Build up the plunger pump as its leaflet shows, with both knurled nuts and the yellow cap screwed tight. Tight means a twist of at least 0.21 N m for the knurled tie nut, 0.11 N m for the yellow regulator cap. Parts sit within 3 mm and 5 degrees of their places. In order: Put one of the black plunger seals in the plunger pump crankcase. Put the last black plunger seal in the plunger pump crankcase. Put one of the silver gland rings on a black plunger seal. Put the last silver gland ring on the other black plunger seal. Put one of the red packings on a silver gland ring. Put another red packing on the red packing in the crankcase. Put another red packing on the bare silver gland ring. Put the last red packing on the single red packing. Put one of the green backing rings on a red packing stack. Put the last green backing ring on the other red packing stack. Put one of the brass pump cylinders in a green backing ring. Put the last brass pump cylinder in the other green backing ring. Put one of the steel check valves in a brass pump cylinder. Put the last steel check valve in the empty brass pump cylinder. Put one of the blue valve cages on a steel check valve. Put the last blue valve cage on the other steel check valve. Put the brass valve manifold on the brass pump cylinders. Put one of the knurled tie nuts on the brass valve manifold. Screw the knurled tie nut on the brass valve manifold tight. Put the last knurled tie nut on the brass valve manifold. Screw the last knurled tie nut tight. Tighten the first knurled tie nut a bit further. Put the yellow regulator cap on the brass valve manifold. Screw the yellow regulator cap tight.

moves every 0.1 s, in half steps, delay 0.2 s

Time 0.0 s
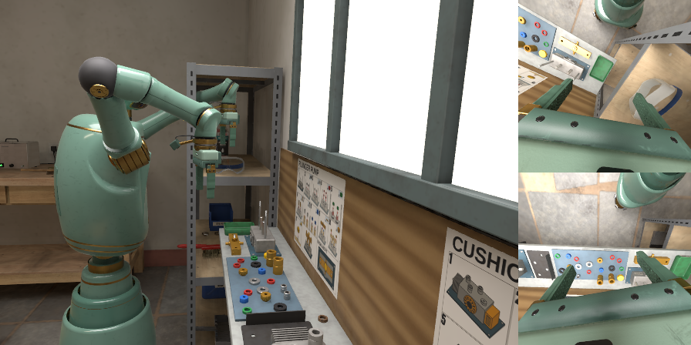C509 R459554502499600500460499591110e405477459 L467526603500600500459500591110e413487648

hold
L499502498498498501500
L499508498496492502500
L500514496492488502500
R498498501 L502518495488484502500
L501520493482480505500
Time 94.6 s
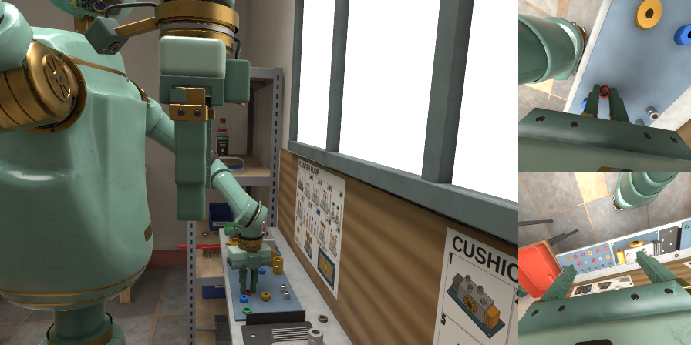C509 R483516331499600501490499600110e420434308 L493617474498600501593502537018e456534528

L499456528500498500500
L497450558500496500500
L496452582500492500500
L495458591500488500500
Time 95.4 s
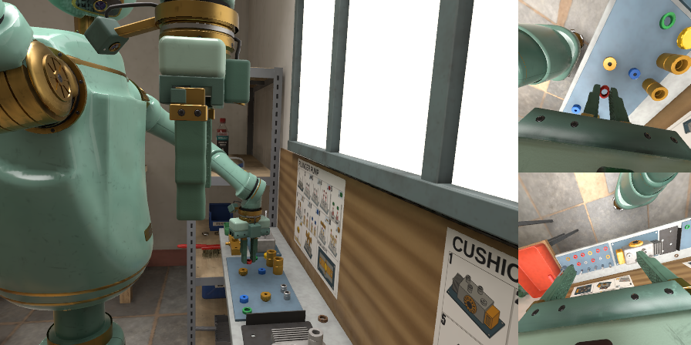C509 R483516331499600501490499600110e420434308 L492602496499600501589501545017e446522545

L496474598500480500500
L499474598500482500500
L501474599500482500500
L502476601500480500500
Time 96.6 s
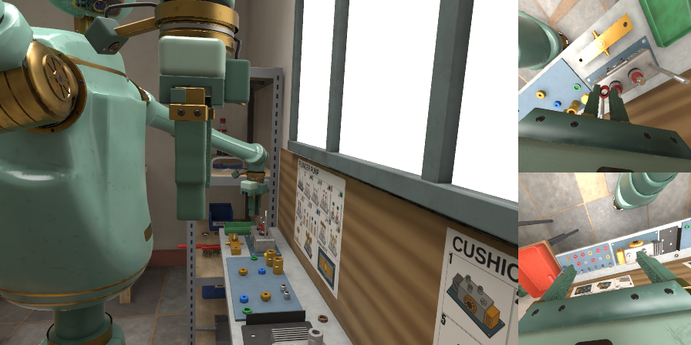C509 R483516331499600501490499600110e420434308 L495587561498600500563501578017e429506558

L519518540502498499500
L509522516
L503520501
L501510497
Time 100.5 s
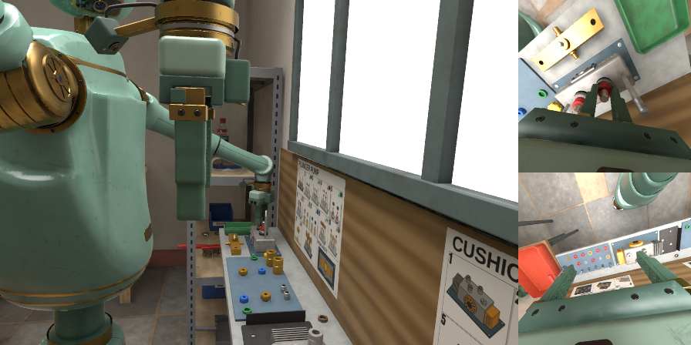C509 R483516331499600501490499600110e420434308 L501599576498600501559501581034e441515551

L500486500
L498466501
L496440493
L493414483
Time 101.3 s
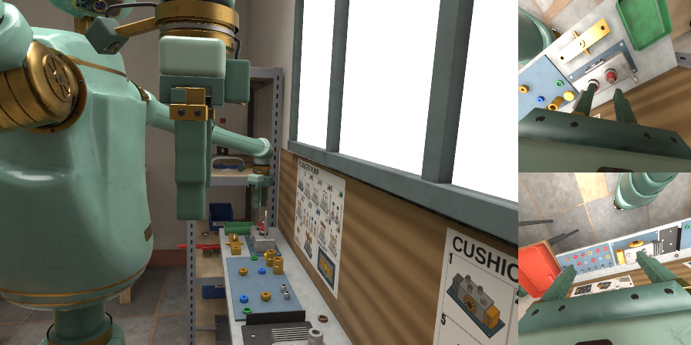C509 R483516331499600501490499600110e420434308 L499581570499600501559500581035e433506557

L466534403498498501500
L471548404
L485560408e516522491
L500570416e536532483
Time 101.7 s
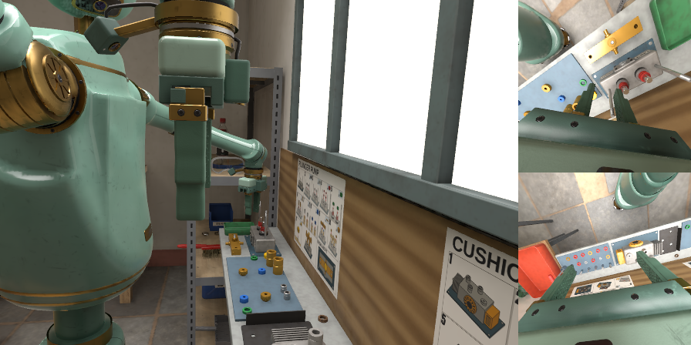C509 R483516331499600501490499600110e420434308 L492586548499600502558499582035e426505559

L517578434498498501500
L527584458
L526576477
L513556491
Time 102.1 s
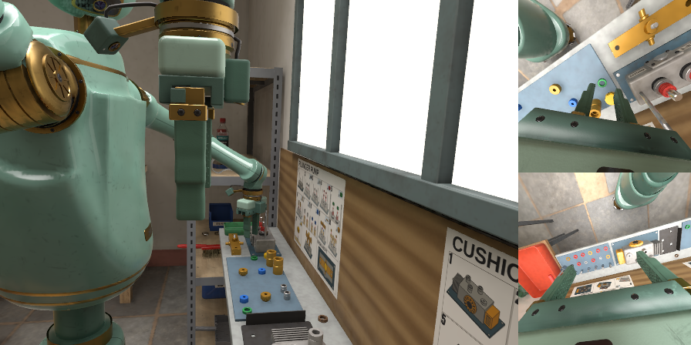C509 R483516331499600501490499600110e420434308 L494600534498600501557501582035e432511556

L504532500
hold
hold
L500500500
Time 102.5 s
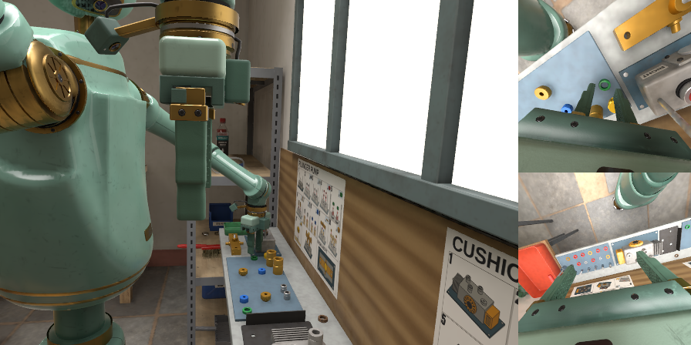C509 R483516331499600501490499599110e420434308 L496611532498600501557501582035e438519551

L500500500
hold
hold
L498512501
L497524499
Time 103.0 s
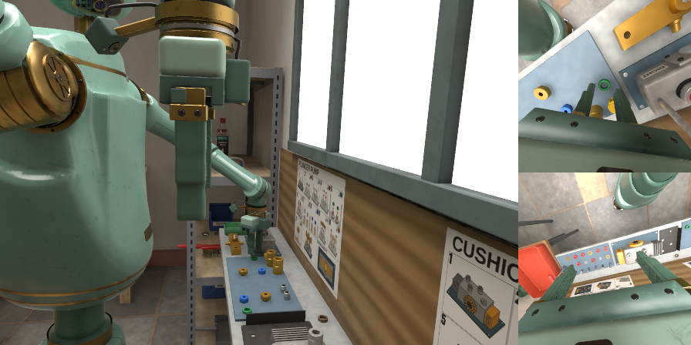C509 R483516331499600501490499600110e420434308 L496611532498600501557500582035e438519551

L497528499
L500526500
L500514500
L500504500
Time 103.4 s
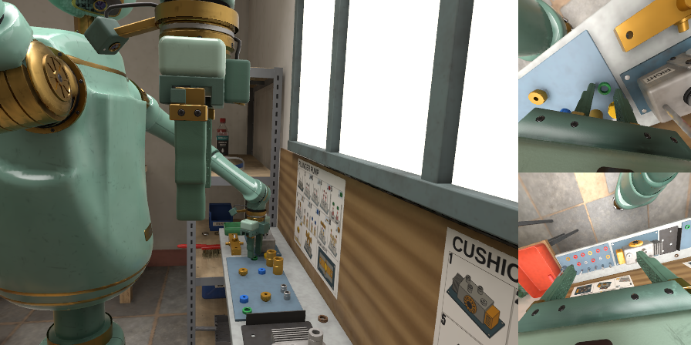C509 R483516331499600501490499600110e420434308 L496615532498600501557501582035e439521549

hold
hold
hold
L500500500500500500465
hold
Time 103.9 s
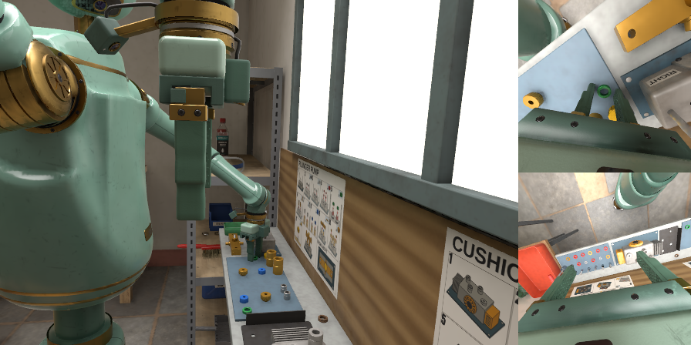C509 R483516331499600501490499600110e420434308 L496617532498600501557500582035e439522549

hold
L497498499
L497488499
L496468502
L486446508
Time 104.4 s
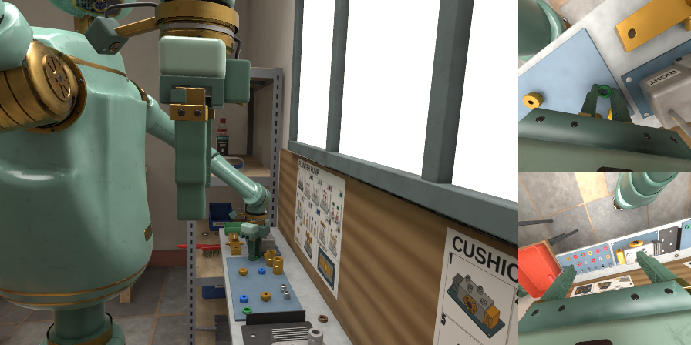C509 R483516331499600501490499600110e420434308 L496617532498600501557501582023e439522549

L467428515
L456422533
L455426552498502501500
L468436567
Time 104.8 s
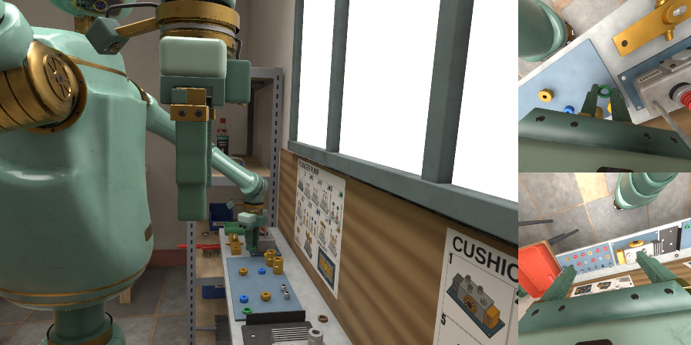C509 R484517331499600501490499600110e420434308 L493607534499600501557500582023e434515554

L490446583
L514454590
L535462590
L546470589503502501500
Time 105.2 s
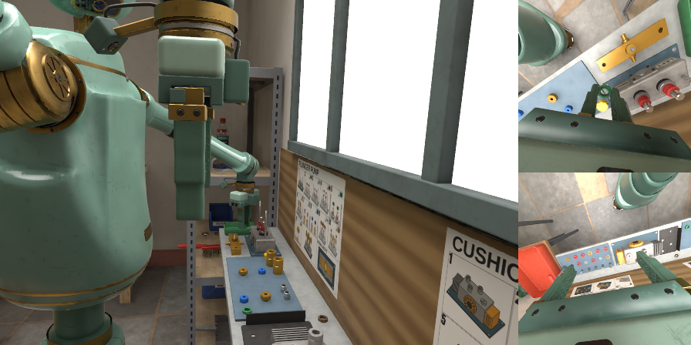C509 R483516331499600501490499600110e420434308 L486592548499600500558501581023e423505559

L554478587
L551492577
L540508558
L525520534
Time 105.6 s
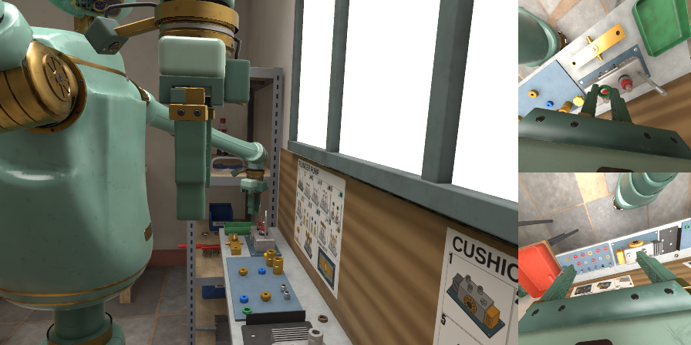C509 R483516331499600501490499600110e420434308 L495586567497600500559502581023e430506558

L510524515
L502520504
L500510500
hold
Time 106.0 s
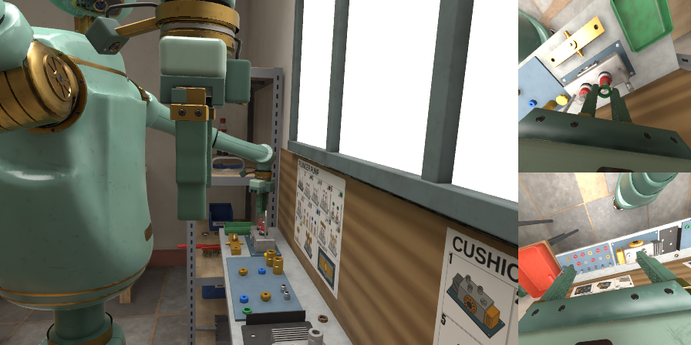C509 R484516331499600501490499599110e420434308 L501589576497600500559501581023e438510554

hold
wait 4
L499504498
L501508497
L502512499
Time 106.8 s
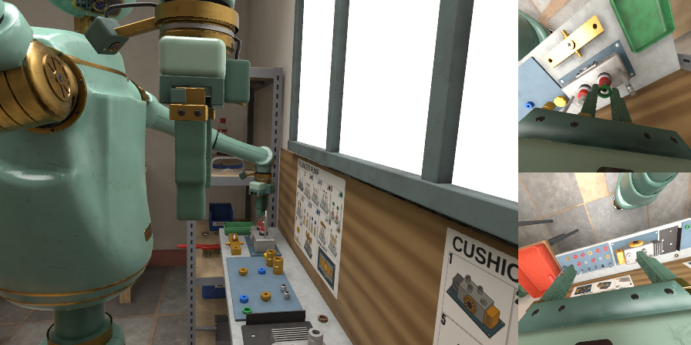C509 R483516331499600501490499600110e420434308 L501591576498600501559501581023e438511554

L500514500499500498500
L500516500
L500518500
L500518500
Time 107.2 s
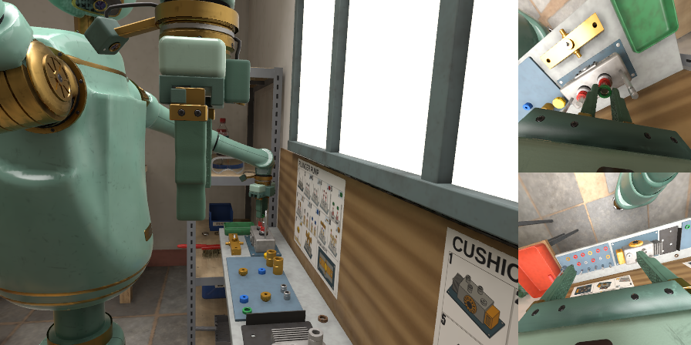C509 R484516331499600501490499600110e420434308 L501593576498600500559501581023e439512553

L500516500e507502496
L500510500
hold
hold
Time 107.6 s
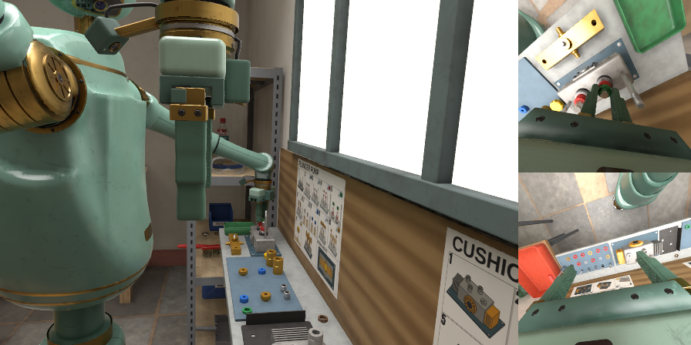C509 R483517331499600501490499600110e420434308 L501597576498600500559501581023e440514552

L500500500500500500512
hold
hold
hold
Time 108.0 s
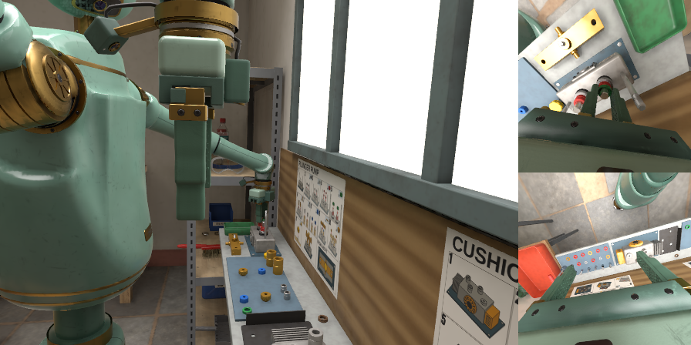C509 R483516331499600501490499600110e420434308 L501597576498600500559501581031e440513552

L497488499
L496468497
L491452482
L480442454
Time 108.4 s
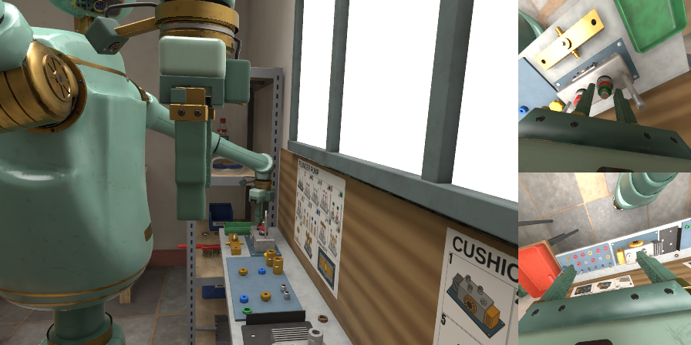C509 R484516331499600501490499600110e420434308 L501596576498600500559501581035e439512553

L471446429
L469460412
L473476403
L477484399
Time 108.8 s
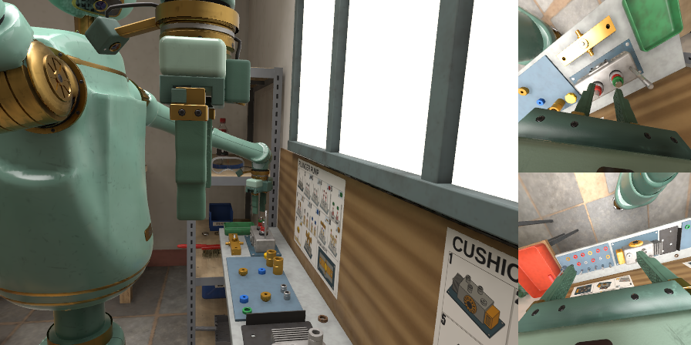C509 R483516331499600501490499600110e420434308 L498585567499600501559500581035e431506557

L480492395
L482498396
L487502396499500503500
L490504394
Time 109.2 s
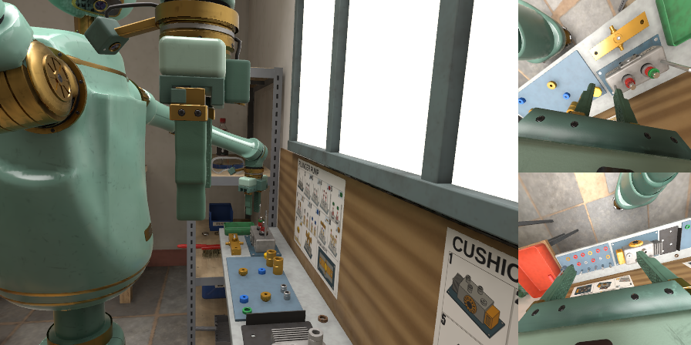C509 R483516331499600501490499600110e420434308 L493581545499600501559499581035e426503559

L493508395e538514486
L494510396
L497512397
L499516396498498501500
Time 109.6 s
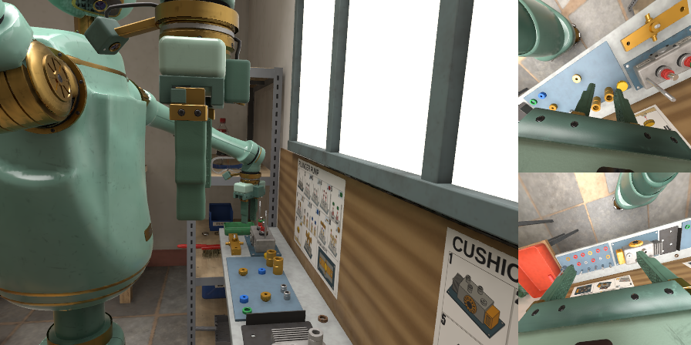C509 R483517331499600501490499600110e420434308 L491583523498600501559500581035e432506557

L501518397
L502520399
L501522402
L503524401
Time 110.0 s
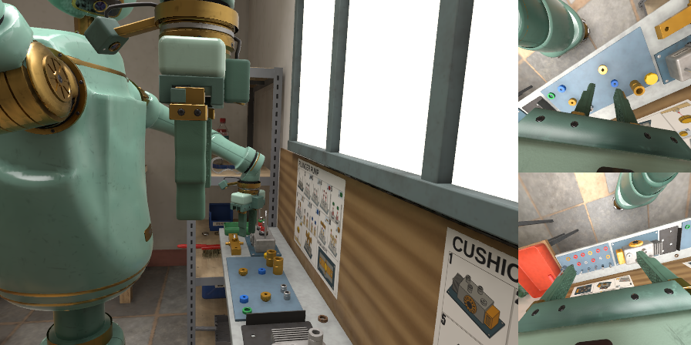C509 R483516331499600500490499600110e420434308 L491586500498600501558500582035e444513550

L504528402
L504532402
L503538405
L503542408
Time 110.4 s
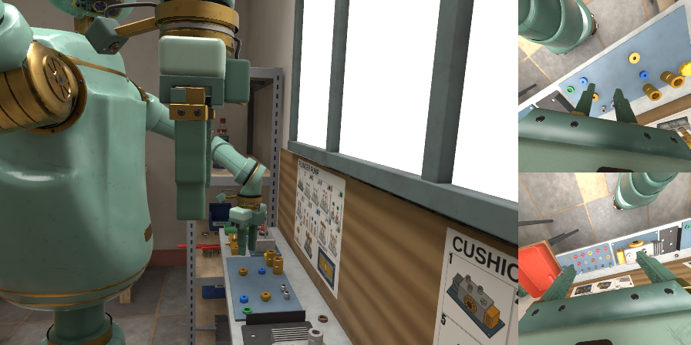C509 R483516331499600500490499600110e420434308 L492592478498600501558500582035e456520538

L503552417
L501562431
L501558452
L501546477
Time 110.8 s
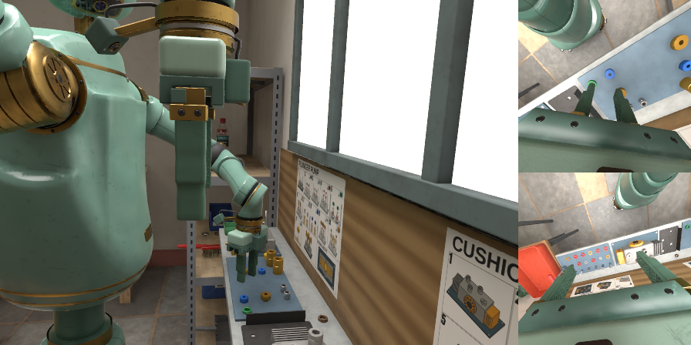C509 R483516331499600500490499600110e420434308 L492602458498600501558500582035e465529522

L500530496
L498512501
hold
hold
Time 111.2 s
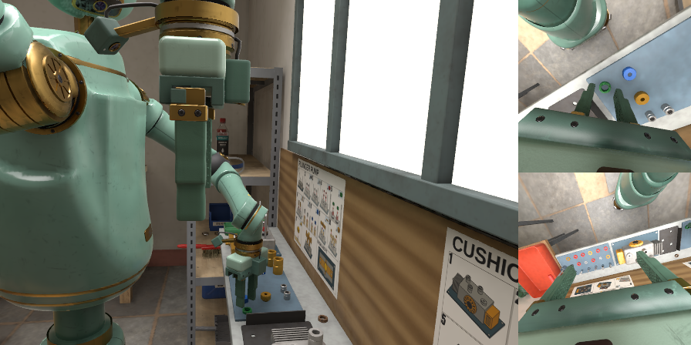C509 R483517331499600501490499600110e420434308 L492612451498600501558500582035e465536514

hold
hold
L504510500
L506518499
L504522498
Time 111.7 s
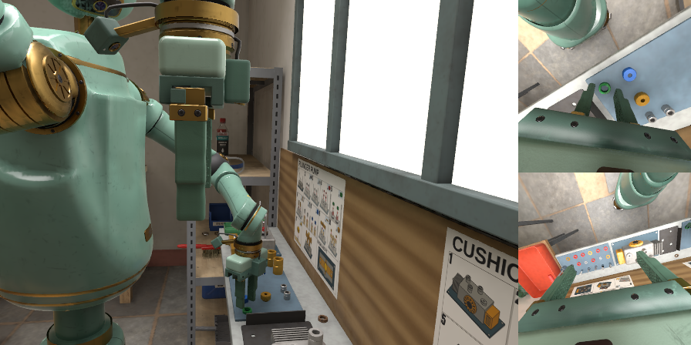C509 R483516331499600501490499600110e420434308 L492612451498600501558500582035e465536514

L502520499
L500512500
hold
hold
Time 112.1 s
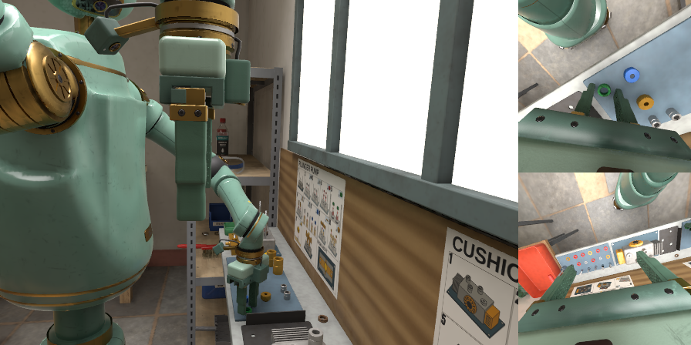C509 R484517331499600501490499600110e420434308 L493617451498600501558500582035e464538512

hold
L500500500
hold
hold
L500498500500500500465
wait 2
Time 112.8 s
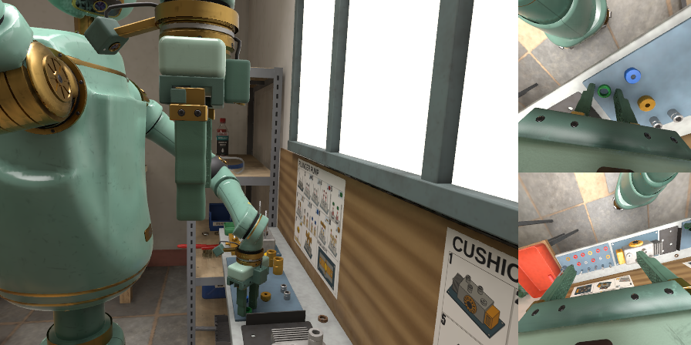C509 R483516331499600501490499600110e420434308 L493617451498600501558500582035e464538512

L498500501
L498498501
L498482505
L499464514
L494454544
